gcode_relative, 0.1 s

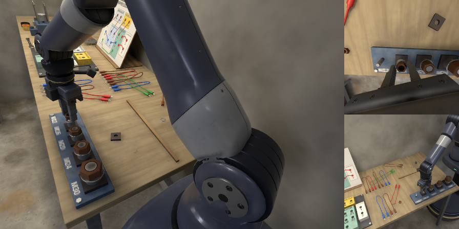R 569 115 72, 1 0 -100, -97 -23 -1, 33. Base. Camera 14 225 483, 55 -59 -59, -65 -75 15

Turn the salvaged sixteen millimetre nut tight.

G91 G1 X-0.8 Y0.2 Z-0.7 A0.2 B0.3 C11.6 S33.1
